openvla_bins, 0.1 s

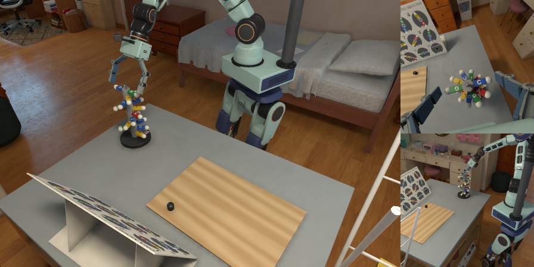R -286 -172 1099, -31 93 18, -81 -36 46, 138. Base. Camera 1641, -2 -78 -63

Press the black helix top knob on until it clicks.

133 123 117 128 127 127 255 128 128 128
